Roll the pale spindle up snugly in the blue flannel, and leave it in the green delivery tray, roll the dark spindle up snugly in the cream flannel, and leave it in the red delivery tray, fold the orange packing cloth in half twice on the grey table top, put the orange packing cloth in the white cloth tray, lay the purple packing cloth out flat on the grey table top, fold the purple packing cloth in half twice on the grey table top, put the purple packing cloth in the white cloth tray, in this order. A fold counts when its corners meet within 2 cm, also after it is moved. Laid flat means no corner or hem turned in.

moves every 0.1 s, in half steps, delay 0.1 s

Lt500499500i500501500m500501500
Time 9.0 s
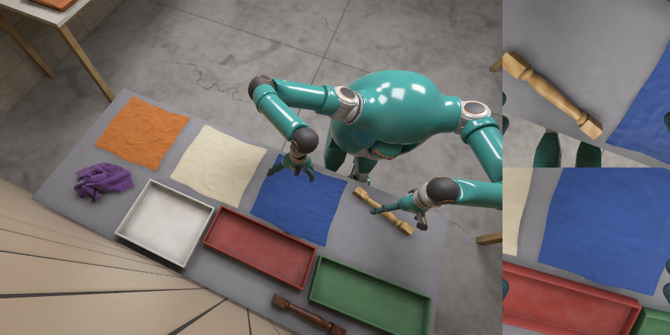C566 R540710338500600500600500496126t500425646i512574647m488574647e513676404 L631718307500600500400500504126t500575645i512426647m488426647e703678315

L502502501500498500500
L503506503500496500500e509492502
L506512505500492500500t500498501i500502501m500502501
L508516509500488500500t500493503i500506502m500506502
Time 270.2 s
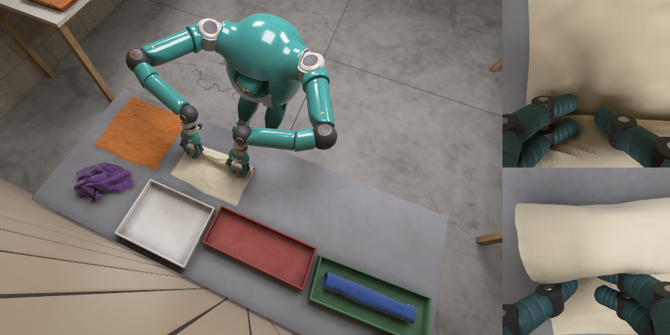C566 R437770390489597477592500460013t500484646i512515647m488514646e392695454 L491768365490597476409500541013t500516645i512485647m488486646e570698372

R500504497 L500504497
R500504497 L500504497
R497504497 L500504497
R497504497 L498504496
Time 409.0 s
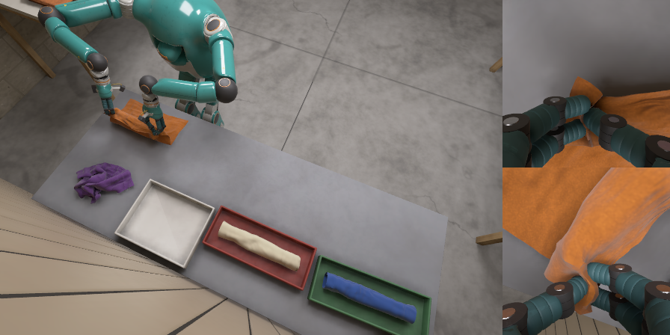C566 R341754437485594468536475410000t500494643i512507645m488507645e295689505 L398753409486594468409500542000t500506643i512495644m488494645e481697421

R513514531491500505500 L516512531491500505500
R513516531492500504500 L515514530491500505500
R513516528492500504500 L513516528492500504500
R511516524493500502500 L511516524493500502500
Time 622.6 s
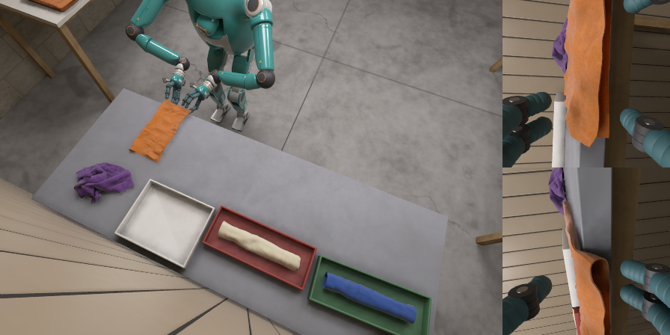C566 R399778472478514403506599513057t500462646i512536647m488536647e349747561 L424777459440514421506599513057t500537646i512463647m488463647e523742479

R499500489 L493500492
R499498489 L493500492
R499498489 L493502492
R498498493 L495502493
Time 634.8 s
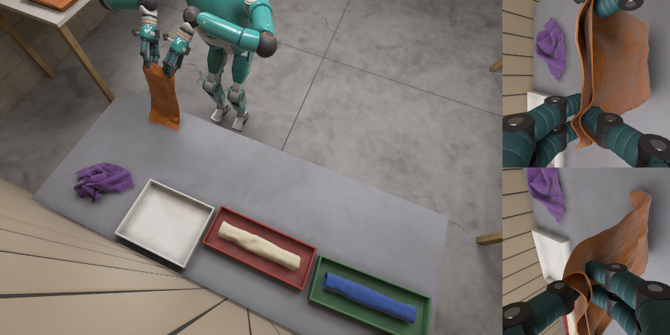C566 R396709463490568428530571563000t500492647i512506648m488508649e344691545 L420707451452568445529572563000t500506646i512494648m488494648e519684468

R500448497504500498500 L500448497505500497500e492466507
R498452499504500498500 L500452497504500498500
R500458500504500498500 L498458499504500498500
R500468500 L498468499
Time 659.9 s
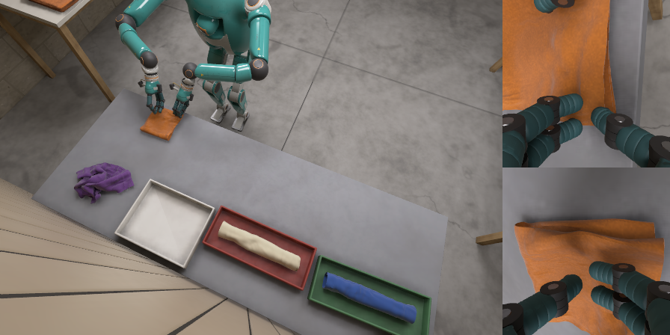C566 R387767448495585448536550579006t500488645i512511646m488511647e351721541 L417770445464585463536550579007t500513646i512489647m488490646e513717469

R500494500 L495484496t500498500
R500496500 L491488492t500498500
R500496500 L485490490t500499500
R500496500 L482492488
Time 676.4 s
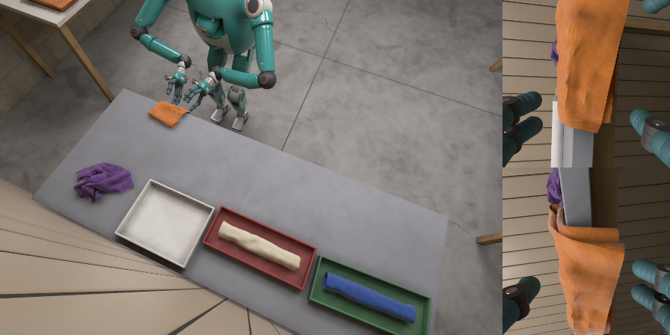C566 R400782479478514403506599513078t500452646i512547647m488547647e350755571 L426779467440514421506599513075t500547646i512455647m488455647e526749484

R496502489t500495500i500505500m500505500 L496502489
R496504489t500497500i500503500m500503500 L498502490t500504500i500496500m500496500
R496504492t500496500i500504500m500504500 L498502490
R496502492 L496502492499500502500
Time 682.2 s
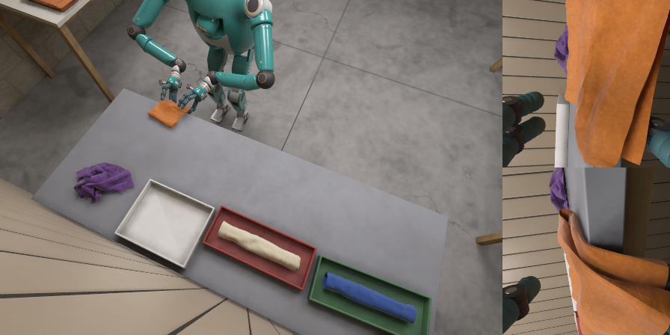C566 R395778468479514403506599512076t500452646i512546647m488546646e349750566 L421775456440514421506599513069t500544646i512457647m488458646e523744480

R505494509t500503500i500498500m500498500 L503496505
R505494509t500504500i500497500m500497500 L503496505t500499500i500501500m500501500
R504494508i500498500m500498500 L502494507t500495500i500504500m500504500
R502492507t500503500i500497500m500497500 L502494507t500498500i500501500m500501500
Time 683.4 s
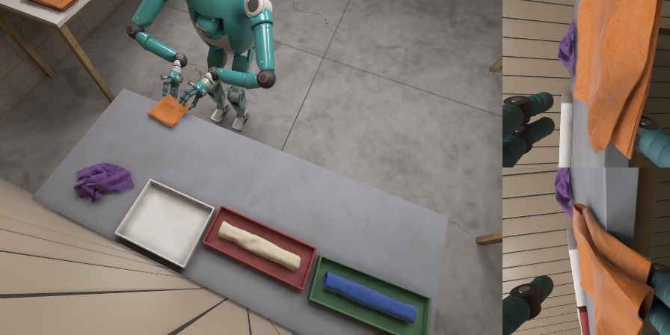C566 R397773473479514403506599512055t500464646i512536647m488536647e348750568 L422771459440514421506599513050t500533646i512465646m488466646e524743480

Rt500507499i500494499m500495499 L500496500
Rt500499500i500498500m500498500
hold
hold
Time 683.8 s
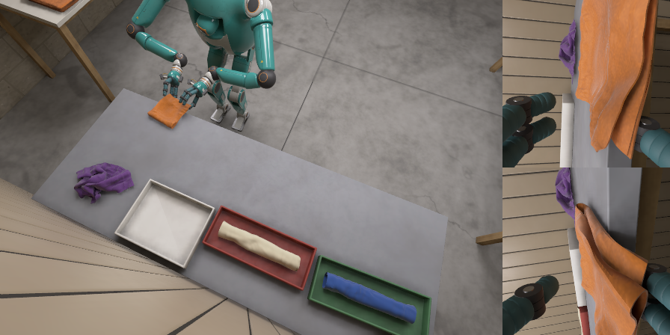C566 R397773473479513403506599512047t500468645i512533646m488533646e348750568 L422771459440514421506599513050t500534646i512467646m488467646e524743480

Rt500499500
Rt500501500i500499500m500499500 L500502500t500499500i500501500
Rt500505499i500496499m500497499 Lt500495499i500503500m500503500
R500502500t500500501i500499500m500499500 L500502500t500499500i500500501m500500501
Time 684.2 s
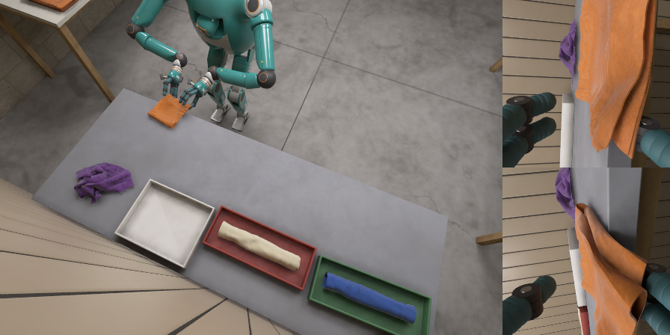C566 R397773473479513403506599512050t500466645i512533647m488533646e348750568 L422771459440513421506599513050t500534646i512467646m488467646e524743480

Rt500503500i500497500m500497500 L502504501t500496500i500503500m500503500
R502504501t500503500i500496500m500496500 Lt500497500i500504500m500504500
R502506501i500498500m500498500 L502504501i500503499m500503499
R502506501t500501500 L500506500t500499500i500501500m500501500
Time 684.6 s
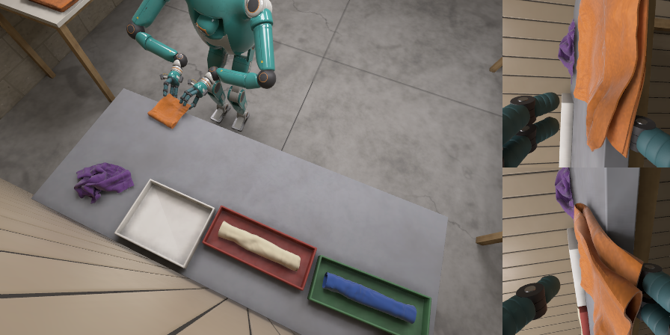C566 R397773473479513403506599512042t500470645i512529646m488529646e348750568 L422771459440513421506599513042t500530645i512471647m488470647e524743480

R500506500t500504500i500496500m500496500 L500506500i500501500
R500506500499502502500t500503500i500498500m500498500 L502506501t500496500i500503500m500503500
R500506500t500500501i500499500m500500501 L502506501501500498500i500505500m500505500
R502506501t500504500i500495500m500496500 L502506501t500496500i500505500m500510500
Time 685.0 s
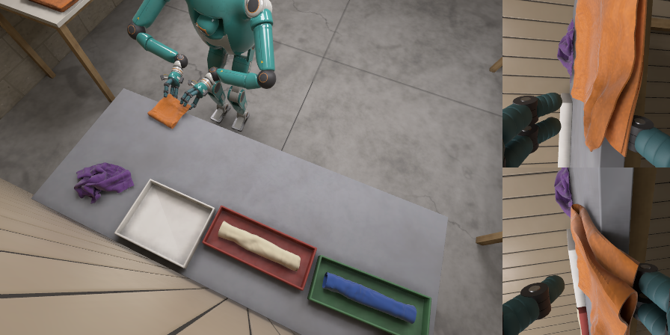C566 R397774473478513403506599512036t500473645i512527646m488527646e348751568 L423772459440513421506599513040t500528645i512472647m488471646e525744480

R502506501t500505500 L502504501t500496500i500505500m500504500
Ri500490500m500490500 L502506501t500496500i500505500m500505500
R500504500t500505500i500495500m500495500 L502506501t500496500i500505500m500505500
R500506500t500505500i500495500m500495500 L502506501t500496500i500505500
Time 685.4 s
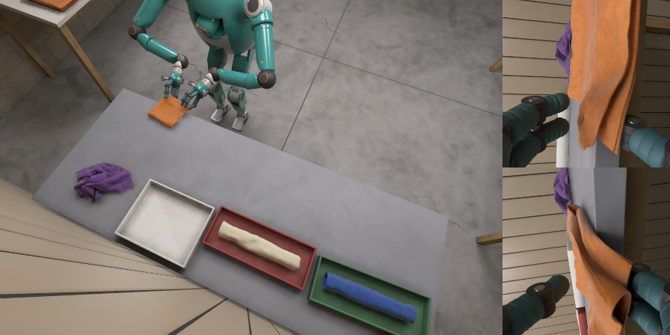C566 R397775473478513403506599512028t500477645i512522646m488523647e349751568 L423774460440514421506599513028t500523645i512478646m488478646e525744481

R502506501t500505500i500495500m500495500e499496494 L502506501t500496500i500505500m500505500
R502504501t500505500m500495500e499496494 L502506501t500496500i500505500m500505500
R498504499t500505500i500495500m500495500 L502506501t500496500i500505500m500505500
R500508500502500501500t500505500i500495500m500495500 L500506500t500496500i500505500m500505500
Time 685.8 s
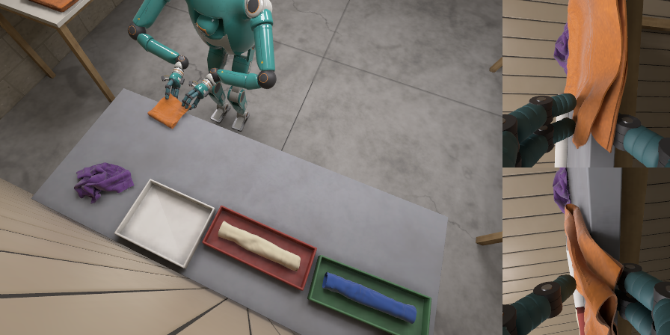C566 R397777473478513403506599512015t500484645i512515647m488516647e349751567 L423775460440514421506599513016t500518645i512484647m488485646e525745481

Rt500505500i500495500m500495500 L499504502t500496500i500505500m500505500
R502504501t500505500i500495500m500495500 L502504501t500496500i500505500m500505500
Rt500505500i500495500m500495500 L502502501t500496500i500505500m500505500
Rt500505500i500495500m500494500 Lt500496500i500505500m500505500
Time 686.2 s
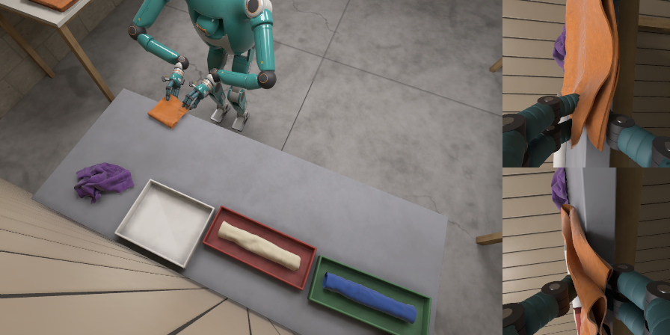C566 R398778474478513403505599512003t500490645i512509647m488511647e349751567 L423776460440514421506599513006t500513645i512490647m488491647e525746482

Rt500505500i500495500m500494500 Lt500496500i500505500m500505500
Rt500506499i500494499m500494499 Lt500495500i500506500m500506500
Rt500502499i500493499m500492499 L500502500t500494500i500507499m500507499
R500502500t500505498i500496498m500495498 Lt500498499i500505499m500505499
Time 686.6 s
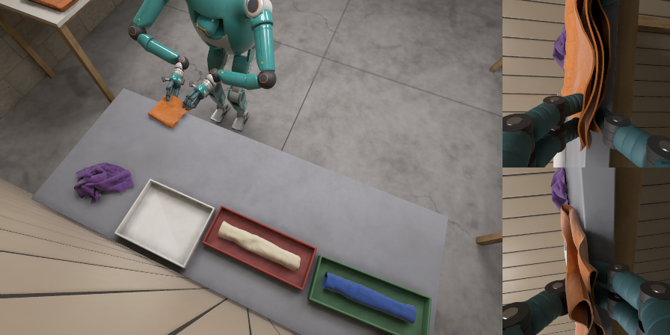C566 R398778474478513403505599512001t500490647i512507648m488508648e349752567 L423776460440514421506599513001t500511647i512493648m488493648e525746482

Rt500510496i500493497m500492497 Lt500492497i500507497m500507497
Rt500515493i500490495m500490495 Lt500488494i500511495m500511495
Rt500516493i500489495m500489495 Lt500485493i500513494m500512494
hold
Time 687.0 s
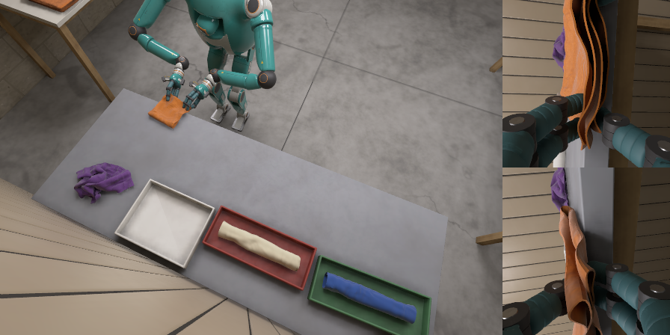C566 R398778474478513403505599512000t500490647i512507648m488507648e349752568 L423776460440514421506599513000t500511647i512494648m488495648e525746482

Lt500486494i500512495
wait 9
R497492500504500498500 L500492500501500498500
R498484499508500496500 L500484497505500497500
R497474497511500493500 L498474496512500494500e501470483
R498466496515500491500 L499468494516500493500e499462479
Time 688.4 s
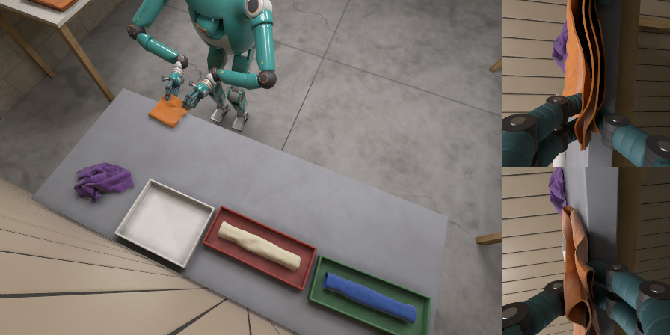C566 R397777474478515404506599514000t500490647i512507648m488507648e348750567 L423775460440515421507599514000t500511646i512495648m488495648e525745481

R495458493519500492500 L498460493518500491500e500458477
R495456493523500490500 L498458493522500489500e499454476
R495454491522500489500 L498454490522500489500e497450475
R493456489522500489500 L496456489522500489500e496448476
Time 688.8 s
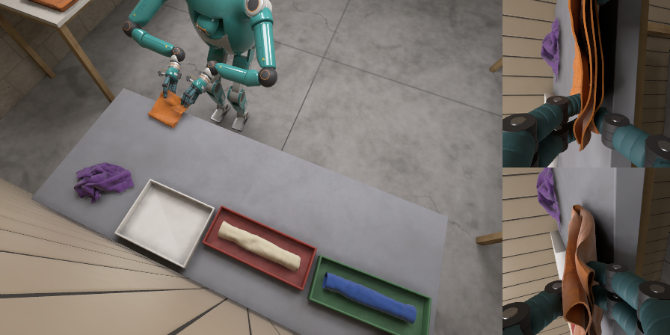C566 R397770472479528406512596526000t500490647i512507648m488508648e345743564 L423768459442528424512596526000t500511646i512495648m488495648e525736476

R493456487523500490500 L494456485522500489500
R493454484523500490500 L494456482522500489500
R491458482523500490500 L492460481522500489500
R491458480522500489500 L489460478522500489500
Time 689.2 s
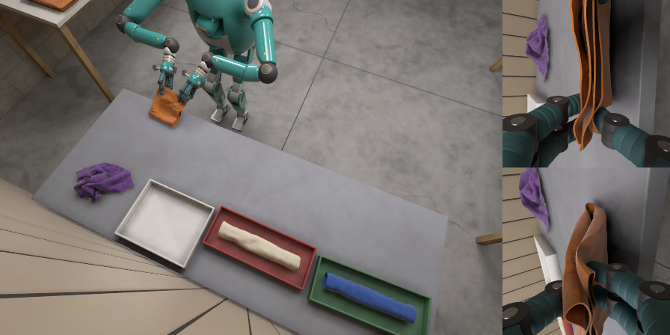C566 R395759469482546413520588543000t500490647i512507648m488508648e342733558 L422758456445546431520588543000t500510646i512495648m488495648e524725472

R488460477522500489500 L489460476523500488500
R488462477523498490500 L489462476522500489500e487444487
R489460476522498489500 L489460476522500489500
R489460476520500491500 L490462474520500491500
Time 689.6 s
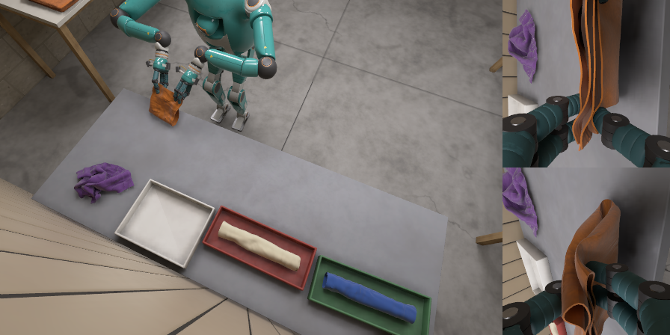C566 R393751465486561422526578557000t500491647i512507648m488508648e341722553 L419749451449561439527578556000t500510646i512495648m488495648e522714468

R487462474519500492500 L489462473520500491500
R487462472519500492500 L487462472518500491500
R487462472518500491500 L487462472518500491500
R489462476516500493500 L489464476518500491500
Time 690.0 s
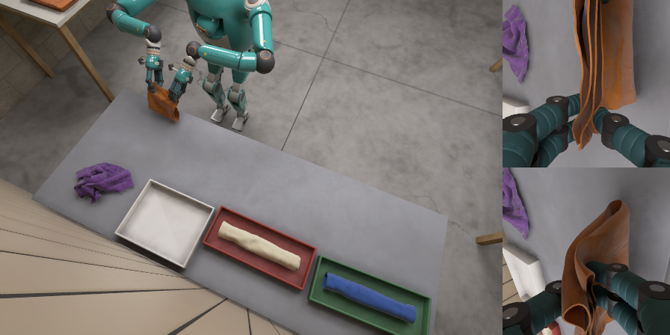C566 R390743459491573432532567567000t500491647i512507648m488508648e342714548 L417741446453572449532567567000t500510646i512495648m488495648e518705467

R493460484515500494500 L491460482513500493500
R493458489512500494500 L493458489512500494500
R495458493508500496500 L496458492508500496500
R498458496504500498500 L497458495504500498500
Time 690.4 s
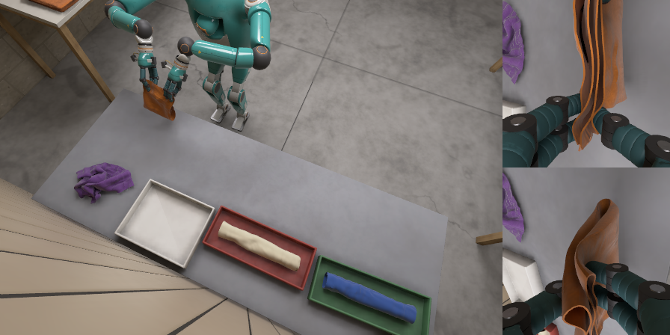C566 R388734455495580440535557574000t500491647i512507648m488508648e344707544 L415733442457580458535558574000t500510646i512495648m488495648e513699467

R498456496504500498500 L498456496503500497500
R500456497 L500456497503500497500
R500458497503500500500 L500458497e493470502
R498464499503500500500 L498464499503498500500
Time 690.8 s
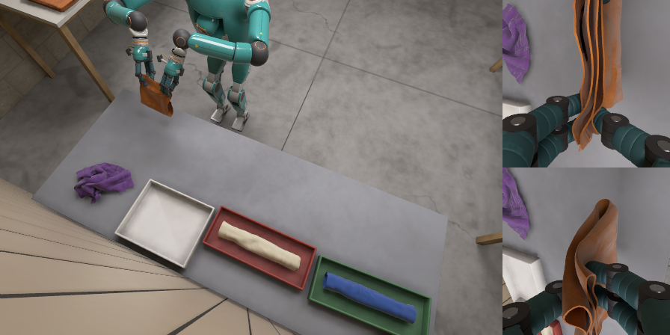C566 R388725454496582443536555576000t500491647i512507648m488508648e346701542 L414723441459582460536555575000t500510646i512495648m488495648e511694467

R500472500 L498470499503498500500
R500480500501500498500 L500482500
L500490500
hold
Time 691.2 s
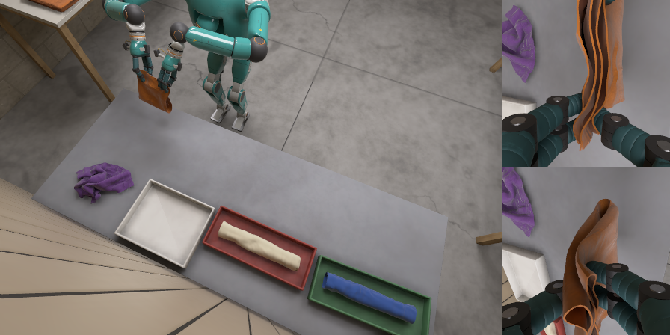C566 R388718454497583444536553577000t500491647i512507648m488508648e347697541 L414717441459583461536554577000t500510646i512495648m488495648e509690467

R500500500
hold
hold
B502501500
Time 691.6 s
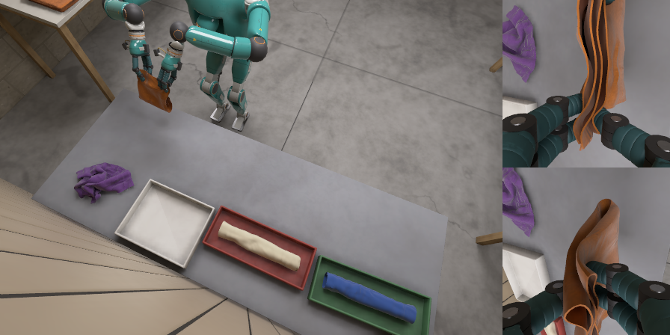C566 R388718454497583444536553577000t500491647i512507648m488508648e347697541 L414716441459583461536554577000t500510646i512495648m488495648e509690467

B505504500
R498500499 B510508500
B515512500
B520516500
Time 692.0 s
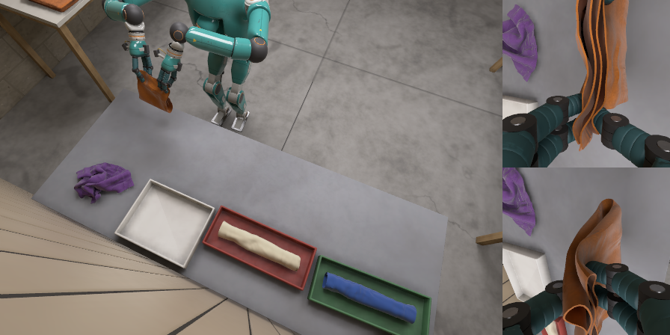C566 R388718452497583444536553577000t500491647i512507648m488508648e348697538 L415716439459583461536554576000t500510646i512495648m488495648e510690465

B525520500
B529523500
B533526500
B535529500
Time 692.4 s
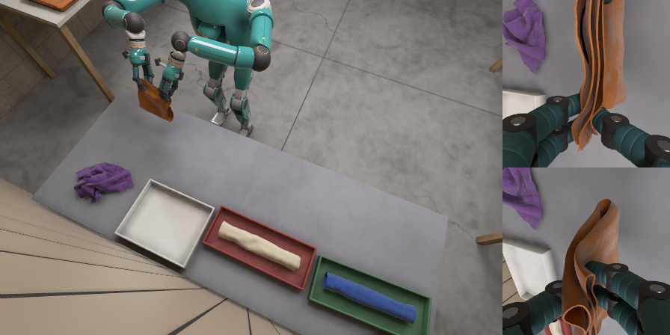C566 R392718439497583444536553577000t500491647i512507648m488508648e351697525 L418716426459583461536554576000t500510646i512495648m488495648e513690452

B538531500
B542534500
B544535500
B546536500
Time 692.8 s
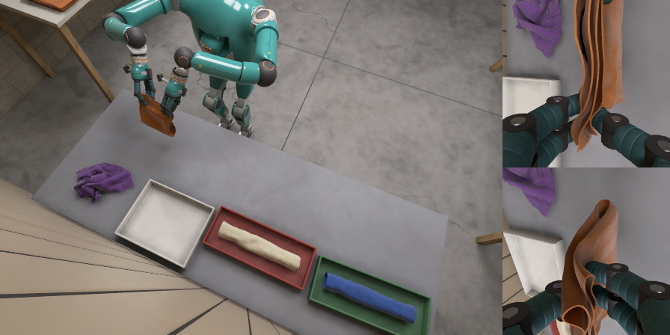C566 R397718419497583444536553577000t500491647i512507648m488508648e356697505 L423716405459583461536554576000t500510646i512495648m488495648e518690431

B547538500
R500500500 B548538500
B549539499
B549539499
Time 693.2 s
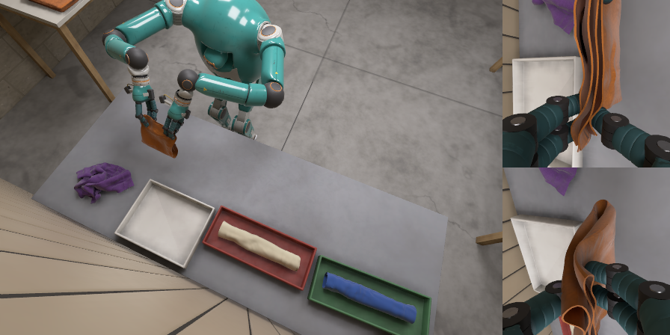C566 R403718393497583444536553577000t500491647i512507648m488508648e362697480 L429716380459583461536554577000t500510646i512495648m488495648e524690406

B547539500
B547538500
B545536500
B543534500
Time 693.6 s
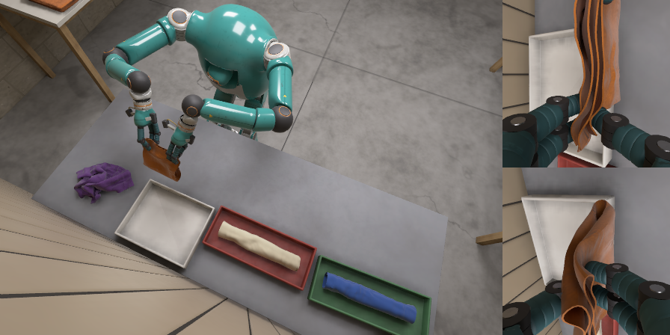C566 R409718367497583444536553577000t500491647i512507648m488508648e369697454 L436717354459583461536554577000t500510646i512495648m488495648e531690380

B540532500
B537530500
B534527500
B530524500
